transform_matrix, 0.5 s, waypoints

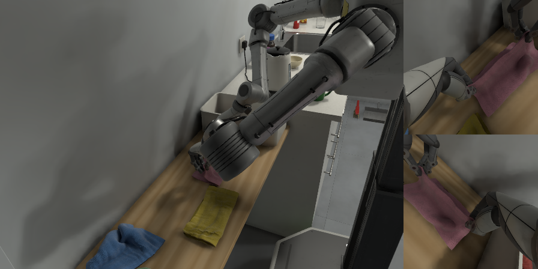R 512 -51 64, -9 7 -99, 97 23 -7, 0, tips 18 48 132, 18 62 136, 6 58 134, -11 54 132. L 528 155 64, -9 -6 -99, -95 31 7, 0, tips 18 -47 132, 19 -61 136, 6 -56 134, -11 -53 131. Camera 139 1014 818, 35 -77 -54, -92 -38 -6
right matrix: -0.224 0.970 -0.091 0.512 0.971 0.230 0.071 -0.051 0.090 -0.072 -0.993 0.064; gripper: 0.000; thumb: 0.018 0.048 0.132; index: 0.018 0.062 0.136; middle: 0.006 0.058 0.134; ring: -0.011 0.054 0.132
left matrix: -0.302 -0.949 -0.089 0.528 -0.950 0.307 -0.056 0.155 0.081 0.068 -0.994 0.064; gripper: 0.000; thumb: 0.018 -0.047 0.132; index: 0.019 -0.061 0.136; middle: 0.006 -0.056 0.134; ring: -0.011 -0.053 0.131

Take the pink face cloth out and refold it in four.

right matrix: -0.223 0.971 -0.090 0.529 0.971 0.229 0.071 -0.053 0.090 -0.071 -0.993 0.045; thumb: 0.021 0.074 0.118; index: 0.022 0.041 0.126; middle: 0.006 0.052 0.131
left matrix: -0.301 -0.950 -0.087 0.548 -0.950 0.306 -0.056 0.153 0.080 0.066 -0.995 0.045; thumb: 0.021 -0.074 0.118; index: 0.021 -0.040 0.127; middle: 0.006 -0.049 0.130
